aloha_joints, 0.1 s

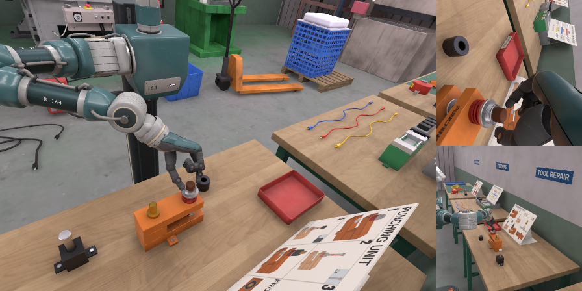R joints 113 61 -116 126 85 -32 -36, 495 -89 158, 57 0 -82, -2 100 -2, 19, tips 15 23 124, 16 70 125, 7 44 74, -10 40 66, -21 39 59. Torso joints 644. Base. Camera 832 -311 593, -60 52 -61, 57 81 14
[1.980, 1.073, -2.027, 2.192, 1.487, -0.559, -0.622, 0.19, 0.015, 0.023, 0.124, 0.016, 0.070, 0.125, 0.007, 0.044, 0.074, -0.010, 0.040, 0.066, -0.021, 0.039, 0.059, 0.644, 0.000, 0.000, 0.000]

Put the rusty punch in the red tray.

[1.960, 1.072, -2.033, 2.193, 1.455, -0.545, -0.609, 0.17, 0.015, 0.025, 0.124, 0.016, 0.067, 0.125, 0.007, 0.044, 0.074, -0.010, 0.041, 0.065, -0.021, 0.039, 0.060, 0.644, 0.000, 0.000, 0.000]
